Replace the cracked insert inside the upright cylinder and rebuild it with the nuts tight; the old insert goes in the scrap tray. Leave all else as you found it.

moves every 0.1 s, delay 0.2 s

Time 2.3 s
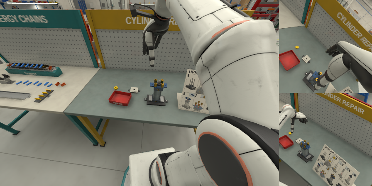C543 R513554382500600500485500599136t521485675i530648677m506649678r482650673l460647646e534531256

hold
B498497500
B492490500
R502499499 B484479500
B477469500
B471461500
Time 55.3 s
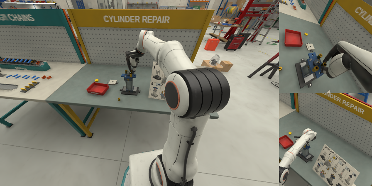C543 R485596417497600505446494584003t521548675i523582677m509562600r486557589l470556580e529534287

R499472495500502500500m500500496r500501496l500501497
R497471491500504500500
R492478482500509500500t503515496i502485495m500500496r500501496l500501497
R488489474500514499500m500500496l500501497
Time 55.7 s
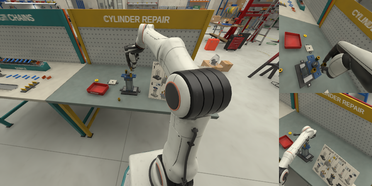C543 R485587416497600505448494585003t521547675i524581677m509562595r486558584l470558576e529534286

R485500469500516499500
R484508467500517500500m500501497r499502498
R484517467500517500500
R484524467499517499500
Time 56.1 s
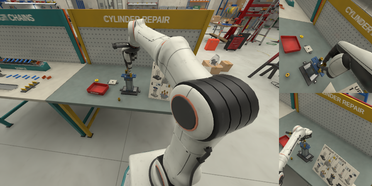C543 R479584405498600506467494594003t521547676i523581678m509562591r486558581l469559573e529532276

R485532468499517499500
R486538470499516499500
R488542475499513499500
R490545479499511500500
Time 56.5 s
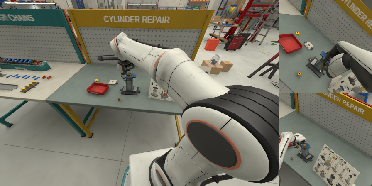C543 R472596391500600506492494600004t521547676i523581678m509563589r486560580l469559573e532531266

R493547483499508500500
R495549486499506499500t504515495m500501500r500501499
R496549490499505500500
R497548493500503500500
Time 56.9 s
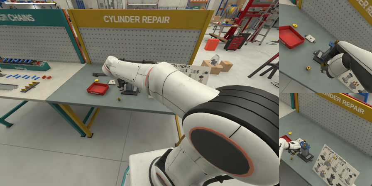C543 R468619382502600505509494599004t521547676i523581678m509563589r486560580l469559573e531531266

R499540496500501500500
R501531498
R501520499
R501512500
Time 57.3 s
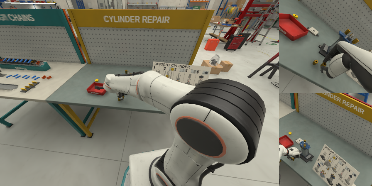C543 R467635380502600505511495599004t522547675i523581678m509564589r486561580l469559572e528531270

R501504500
hold
hold
hold
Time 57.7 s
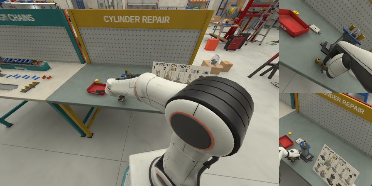C543 R467640380502600505511495599004t522547675i523581678m509564589r486561580l469559572e526532272

R501499499500501500500
hold
hold
R501500500t502511497i501488496
R501501500t501504499i500496499
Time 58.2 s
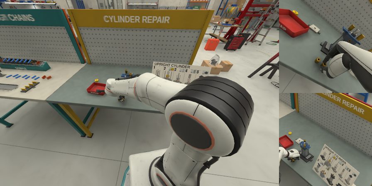C543 R467640380502600505512495599004t522547675i523581678m509564589r486561580l469559572e526532272

Rt500499500i500501500
Rt500499500
Rt500498500i500502500
Rt500498500i500502500
Rt500494500i499508500m500499502r500499502l500499502
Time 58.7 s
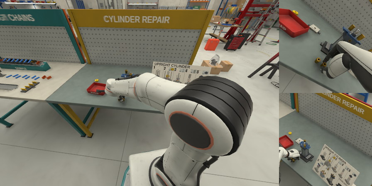C543 R467640380502600505512495599007t522545676i523583678m509564589r486561580l469559572e526532272

Rt500488501i499514500m500501505r500496504l501497504
Rt500483501i499518500m500498509r500497508l501497508
Rt500484501i499517500m500499505r500499506l501499505
Rt499491500m499498509r500500504l500500503
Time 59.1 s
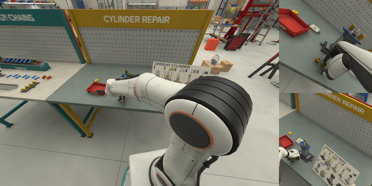C543 R467641380502600505512495599021t522537676i522594678m509564592r486558583l469557575e526532272

Rt500497500m499500508r500500503l500500502
Rr500500503l500500502
R502497499m500500503r500500503l501500502
R507487499r500500503l501500502
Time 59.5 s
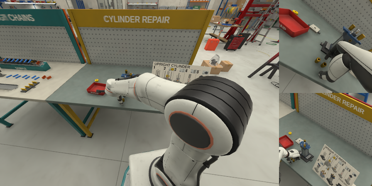C543 R467641380502600505512495599039t521525677i521608678m509562603r486557589l469556581e526532272

R514475499r500500503l501500503
R520463498
R523456498500501500500l500500502
R525452500500502500500r500500501
